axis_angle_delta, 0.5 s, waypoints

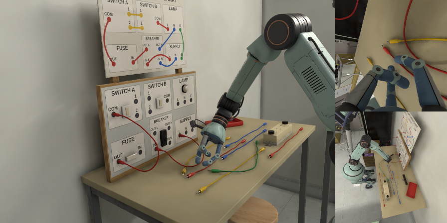R 429 70 42, 8 70 -71, -7 -70 -71, 26, tips 0 28 102, 15 9 147, -15 9 147. Base. Camera -84 804 425, 65 -73 -21, -75 -66 -6

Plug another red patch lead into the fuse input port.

position: 0.2 3.7 -2.2; gripper: 2.6; thumb: 0.0 0.0 0.0; index: 0.0 0.0 -0.1; middle: 0.0 0.0 -0.1
base: 0.0 0.0 0.0
